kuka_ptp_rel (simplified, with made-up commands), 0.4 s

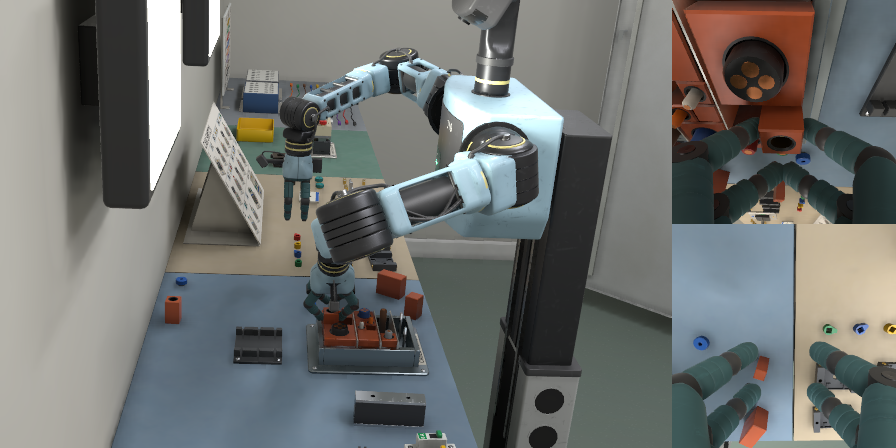R joints 109 80 -122 124 -95 77 -47, 379 -322 1051, 0 0 -100, 0 -100 0, 37, tips 19 -27 131, 19 27 131, -19 27 131, -19 -27 131. L joints 80 31 -116 119 -115 41 95, 312 -28 958, -3 -46 -89, 100 -1 -3, 23, tips 19 18 131, 19 -21 131, -19 -6 127, -19 5 127. Torso joints 844. Base. Camera 436 1490 1722, -8 -93 -36, -100 6 6

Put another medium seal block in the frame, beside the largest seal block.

R: GRIP(37.0)
L: PTP_REL {A1 -1.29, A2 -0.40, A3 -0.43, A4 -1.26, A5 -1.07, A6 -0.69, A7 -0.21}
L: GRIP(8.5)
